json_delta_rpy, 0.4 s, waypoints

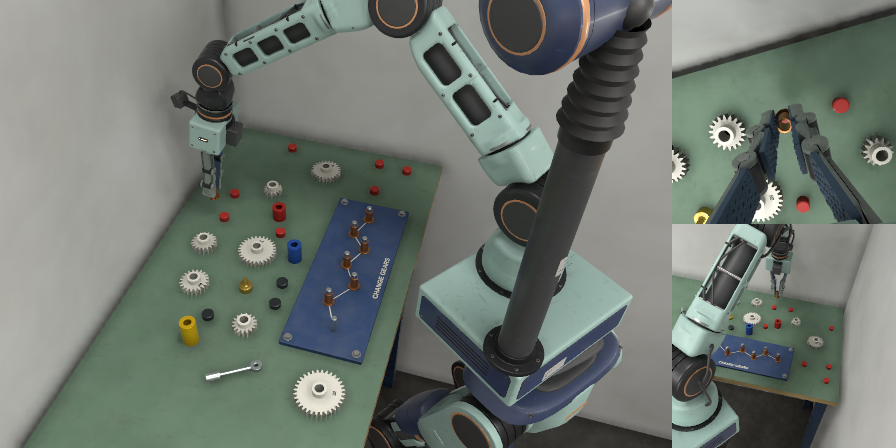R 572 290 87, 12 9 -99, 61 -80 0, 14. Camera -399 715 992, 57 -43 -70, -59 -81 2

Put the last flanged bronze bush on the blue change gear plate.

{"arm": {"position": {"x": -163.5, "y": -8.4, "z": 16.6}, "rotation": {"roll": -0.2, "pitch": 0.4, "yaw": 0.0}, "grip": 0.00}}
